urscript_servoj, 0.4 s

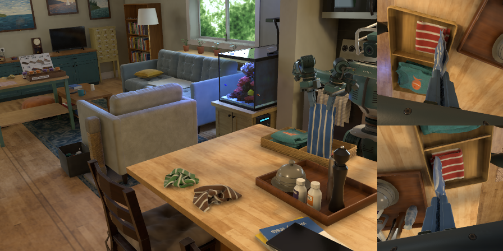R joints 111 14 -87 57 112 -99 -46, 549 -55 299, -2 21 -98, -100 -5 1, 3. L joints 115 11 -96 56 118 -94 -41, 547 34 300, 1 -19 -98, 100 3 0, 3. Torso joints 457. Base. Camera 2108 972 843, -57 -75 -33, -78 62 -5
servoj([1.9299, 0.2491, -1.5258, 0.9888, 1.9592, -1.7299, -0.8004]) # right
rq_move(248) # right
servoj([2.0092, 0.1982, -1.6755, 0.9846, 2.0676, -1.6476, -0.7149]) # left
rq_move(249) # left
set_torso([0.457])
set_base([0.000, 0.000, 0.0000])

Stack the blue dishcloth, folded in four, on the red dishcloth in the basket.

servoj([1.8950, 0.3210, -1.5272, 1.1558, 1.9188, -1.6463, -0.7335]) # right
rq_move(255) # right
servoj([1.9871, 0.2649, -1.6814, 1.1491, 2.0243, -1.5565, -0.6452]) # left
rq_move(255) # left
